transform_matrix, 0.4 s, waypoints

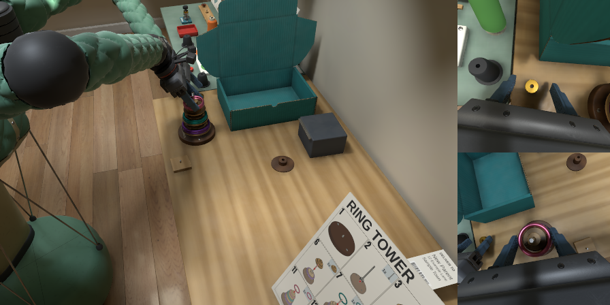R 660 263 134, 47 17 -87, 33 -94 0, 65. L 619 463 35, 57 15 -81, 26 -97 0, 70. Base. Camera 963 -679 816, -15 72 -68, 98 18 -2
right matrix: 0.819 0.331 0.469 0.660 0.286 -0.944 0.166 0.263 0.498 -0.002 -0.867 0.134; gripper: 0.065
left matrix: 0.783 0.258 0.566 0.619 0.210 -0.966 0.151 0.463 0.586 0.000 -0.811 0.035; gripper: 0.070
base: 0.000 0.000 0.000

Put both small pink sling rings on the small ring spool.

right matrix: 0.823 0.331 0.462 0.660 0.286 -0.943 0.167 0.264 0.491 -0.005 -0.871 0.120; gripper: 0.081
left matrix: 0.783 0.258 0.566 0.619 0.210 -0.966 0.151 0.463 0.586 0.001 -0.810 0.035
